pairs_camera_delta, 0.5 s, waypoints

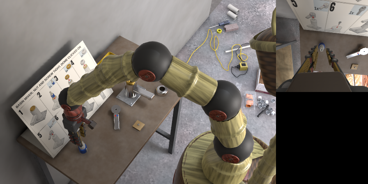R -235 185 1575, 0 58 81, 45 -73 52, 32. Base. Camera 1493, 0 -58 -81

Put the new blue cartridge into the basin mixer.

position x=+2 y=+23 z=+27 rotation rx=+0.0 ry=-0.5 rz=-0.9 grip=-32 | base forward=+0 left=+0 turn_left=+0.0
